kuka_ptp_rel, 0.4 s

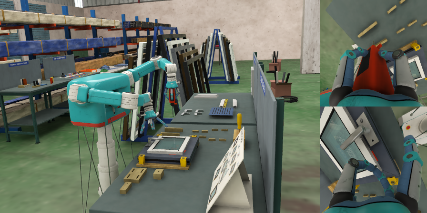R joints 85 7 -83 95 67 -100 -7, 365 30 126, 30 -23 -92, -31 89 -33, 0, tips 0 -6 111, 82 0 119, 0 6 111, -88 0 115. L joints 93 89 -84 122 -74 84 71, 371 345 273, 0 1 -100, 94 34 0, 35, tips 0 23 122, 24 0 122, 0 -25 122, -24 0 122. Torso joints 532. Base. Camera 1224 -1654 712, -42 88 -22, 91 42 -5

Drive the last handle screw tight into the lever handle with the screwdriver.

R: PTP_REL {A1 2.18, A2 0.61, A3 -4.44, A4 0.89, A5 -2.89, A6 -0.64, A7 27.16}
R: SET_thumb({thumb_x 0.0, thumb_y -2.0, thumb_z 1.1})
R: SET_index({index_x 0.0, index_y 0.0, index_z 0.1})
R: SET_middle({middle_x 0.0, middle_y 2.0, middle_z 2.0})
R: SET_ring({ring_x 3.3, ring_y 0.0, ring_z 1.7})
L: PTP_REL {A1 0.01, A2 -0.04, A3 0.00, A4 0.03, A5 -0.01, A6 0.00, A7 0.06}
L: GRIP(20.3)
